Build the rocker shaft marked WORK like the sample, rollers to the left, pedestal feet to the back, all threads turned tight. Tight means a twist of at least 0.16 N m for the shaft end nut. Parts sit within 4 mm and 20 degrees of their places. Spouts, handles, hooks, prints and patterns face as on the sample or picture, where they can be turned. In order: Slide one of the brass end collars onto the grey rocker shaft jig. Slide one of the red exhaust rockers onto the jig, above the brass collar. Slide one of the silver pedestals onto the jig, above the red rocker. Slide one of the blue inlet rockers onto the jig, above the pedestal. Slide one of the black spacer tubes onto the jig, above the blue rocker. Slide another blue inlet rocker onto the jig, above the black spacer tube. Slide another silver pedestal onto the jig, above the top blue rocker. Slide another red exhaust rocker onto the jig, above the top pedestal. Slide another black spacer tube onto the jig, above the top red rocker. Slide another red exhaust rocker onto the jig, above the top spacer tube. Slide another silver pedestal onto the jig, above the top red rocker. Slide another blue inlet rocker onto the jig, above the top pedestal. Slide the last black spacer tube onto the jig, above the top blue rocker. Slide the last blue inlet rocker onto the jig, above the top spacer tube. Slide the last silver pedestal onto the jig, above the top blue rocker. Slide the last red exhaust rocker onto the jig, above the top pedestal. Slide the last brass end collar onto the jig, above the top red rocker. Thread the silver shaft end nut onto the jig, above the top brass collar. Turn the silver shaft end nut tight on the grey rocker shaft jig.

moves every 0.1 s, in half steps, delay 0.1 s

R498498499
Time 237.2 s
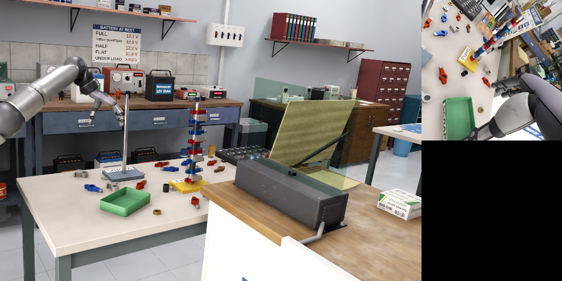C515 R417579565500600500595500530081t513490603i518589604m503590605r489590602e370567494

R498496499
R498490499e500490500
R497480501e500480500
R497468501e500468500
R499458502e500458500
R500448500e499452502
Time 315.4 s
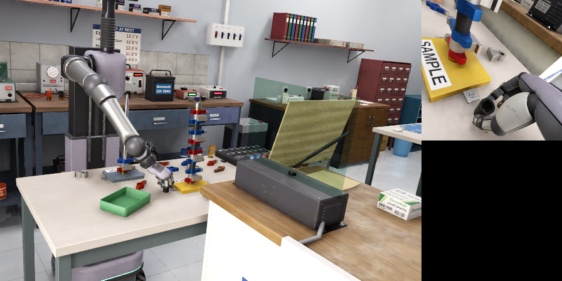C515 R469644594515593534591500458013t513520605i513555606m505536562r492533555e393558620

Rt500501500i500499500
Rt501505499i501495498m500500499r500500499
Rt501506499i501494498m500500497r500500498
Rt501508498i501492498r500500497
Rm500500497
R499494502m500500497r500500498
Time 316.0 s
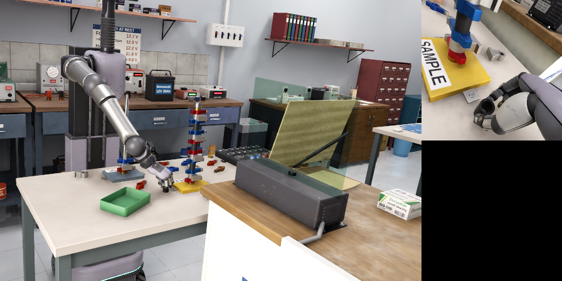C515 R469644594515593534591500458011t513521605i513553605m505537560r492533554e393558620

R499492502r500500498
R499486502
R499480502m500500498r500501498
R499462502
R496444501
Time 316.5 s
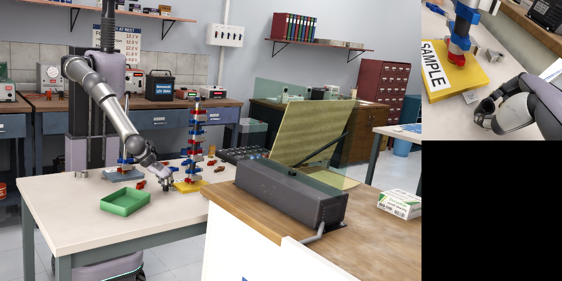C515 R469642593515593534591500458011t513522604i513553606m505537557r492534551e393556619

R486414497501498498500
R473390492501496498500
R456376486500494500500e461384490
R442376483500492500500
R435378481500492500500
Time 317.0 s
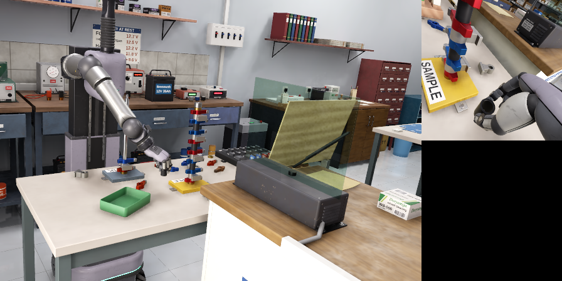C515 R466624592516593534591499460011t513522604i513553606m505537556r492534550e387539616

R429382479500492500500
R426382480500492500500
R424384481499490502500
R425384484501490503500
R424386486501490503500
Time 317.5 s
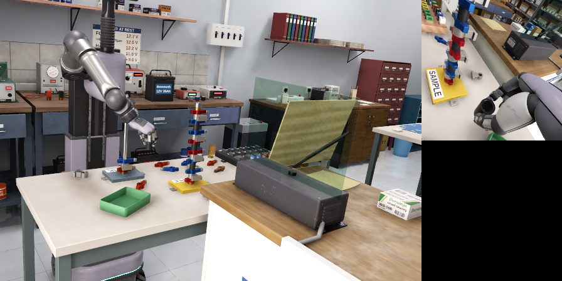C515 R450599587514593535594499465011t513522604i513553606m505537556r492534550e374518617

R424384487502492501500
R423384489500492500500
R424386492500492500500
R425390494500492500500e451452536
R436400496
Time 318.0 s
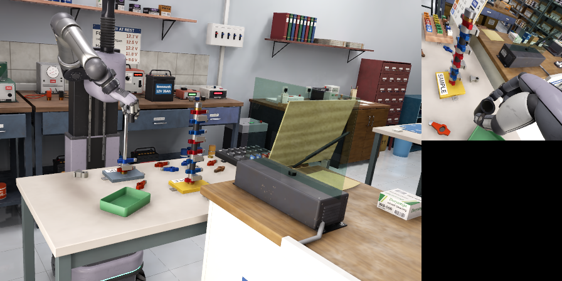C515 R434574584511593536596499471011t513522604i513553606m505537556r492534550e361504623

R444412497499496502500
R456426499
R464442500t500505499i501494498r500501500
R476464502
R489482502m500500501
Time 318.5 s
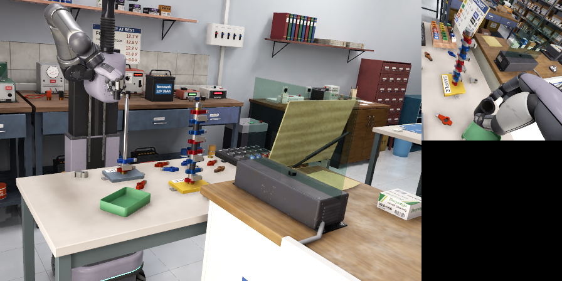C515 R421556583510593536596500474011t513522604i513553606m505537556r492535550e353497630

Rr500500501
Ri500495499
hold
hold
hold
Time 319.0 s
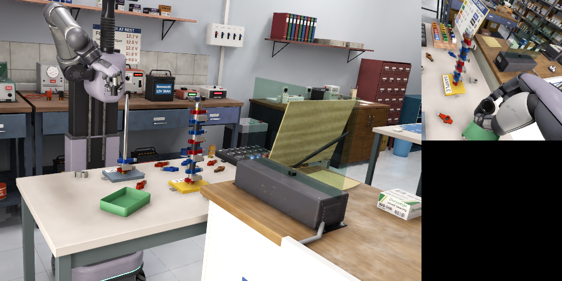C515 R420554583510593536596500474011t513522604i513554606m505537557r492535551e352496630

hold
R503498503
hold
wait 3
B494505500
B483515500
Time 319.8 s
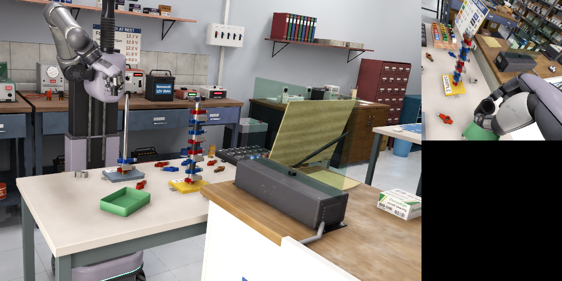C515 R420554583510593536596500474011t513522604i513554606m505537557r492535551e352496630

R501496509 B471525500
B462532500
B457536500
B456536499
B460533499
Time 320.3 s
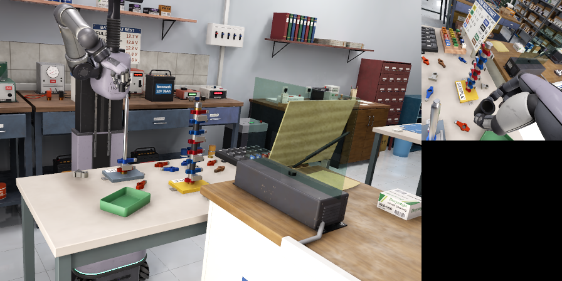C515 R422553607510593536597500474011t513522604i513554606m505537557r492535551e354495651

B468527500
B479518500
B491508500
hold
hold
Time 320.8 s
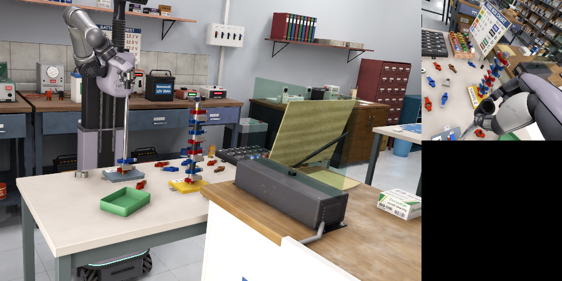C515 R423553624510593535596500474011t513522604i513554606m505537557r492535551e355496670

hold
hold
hold
R505508510
R505522510
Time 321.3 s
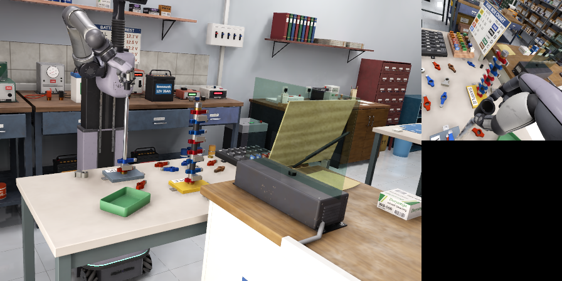C515 R423554623510593536596500474011t513522604i513554606m505537557r492535551e355496670

R506532508
R504532506
R502530505
R501530503
R501536503
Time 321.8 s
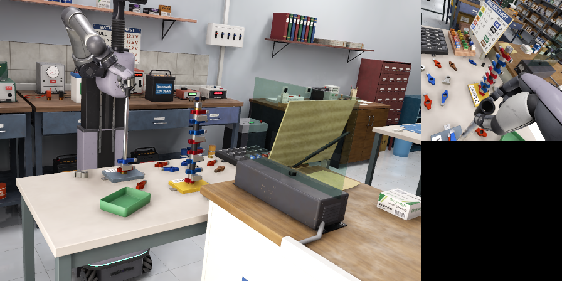C515 R424560623510593536596500474011t513522604i513554606m505537557r492535551e355497669

R501544503
R501560503
R501580503
R501604503
R501622503
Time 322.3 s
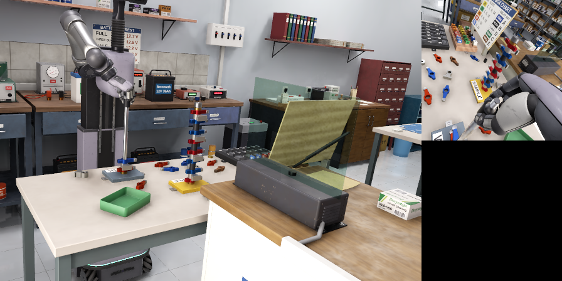C515 R424573624510593536596500474009t512522604i513552605m505537557r492535551e355501665

R499632502
R499634502
R499634502
R501630503e515580459
R499616502
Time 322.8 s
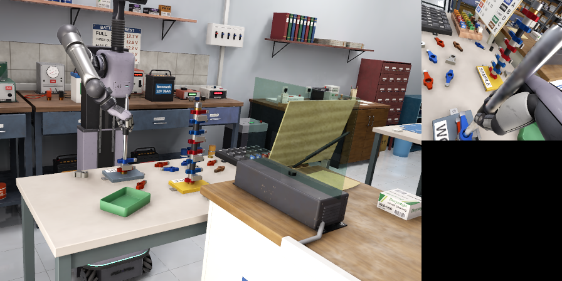C515 R424602623510593536597500474009t513522604i513552605m505537557r492535551e356515655

R499600502
R499578502t500505499i501494498
R499560502
R501542503i501495499
R501530503
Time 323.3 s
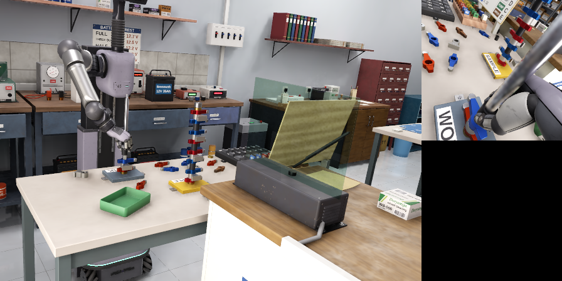C515 R423621623510593536597500474009t513522604i513552605m505537557r492535551e358529649

R502518501
hold
hold
hold
R499498502t500504499i500496499r500500499
hold
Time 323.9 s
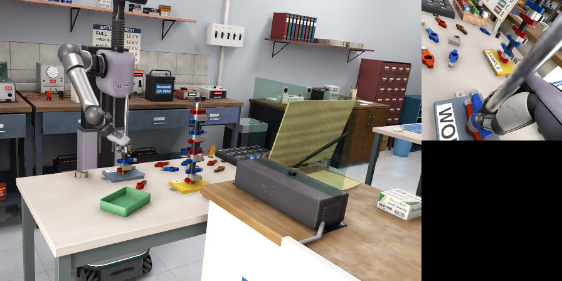C515 R424624623510593536596500474009t513522604i513552605m505537557r492535551e359533648

R500500500
R501504498500498500500r500500501
R501504498
R499504497
hold
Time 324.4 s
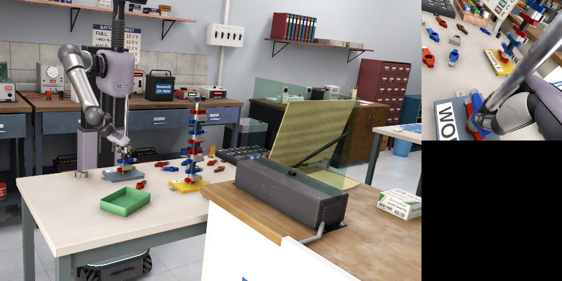C515 R424625623510593536597500474010t513522604i513552605m505537557r492535551e359533648

hold
hold
R501500498t499502500i500498500
R501498498t499500500i500499500
R500496500t500498500i500501500
R500490500t500497500i500503500
